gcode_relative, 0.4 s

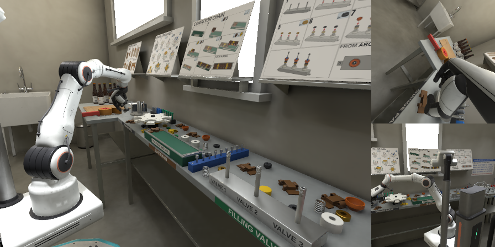R 633 462 86, 32 -1 -95, 2 100 0, 28, tips 23 32 157, 22 101 162, 9 62 105, -14 57 93, -30 55 84. Base. Camera -106 -788 364, 72 64 -25, 67 -75 1

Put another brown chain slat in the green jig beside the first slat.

G91 G1 X0.0 Y0.0 Z0.0 A0.0 B0.0 C0.0 S16.2
M100 (thumb) 1.4 4.4 -3.9
M100 (index) 1.3 -3.6 -4.8
M100 (middle) 0.0 0.0 -2.6
M100 (ring) 0.1 -0.2 -1.8
M100 (little) 0.3 0.4 -2.0
